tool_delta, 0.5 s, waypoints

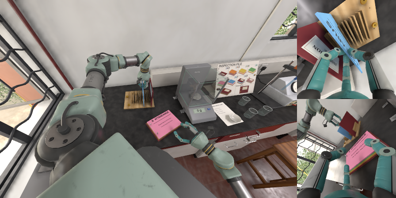R 206 543 308, -59 4 81, 8 100 1, 68, tips 0 -8 147, 51 29 147, -51 30 147. L -44 502 644, -10 99 11, -99 -9 -10, 7, tips 0 13 147, 10 -6 147, -9 -6 147. Base. Head 43 45. Camera 1529, 0 71 70, 100 0 0

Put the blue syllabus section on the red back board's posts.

R495432487539461514499t500499500i500500500m500501500 L500500500500500500502t500478486i472516479m525515479 B500500500
